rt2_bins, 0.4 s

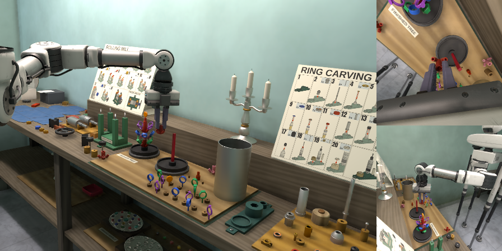R 775 -36 167, 0 0 -100, 83 -55 -1, 14. Camera -34 -705 461, 80 54 -27, 58 -81 7

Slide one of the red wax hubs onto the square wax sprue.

0 143 98 149 128 127 126 229
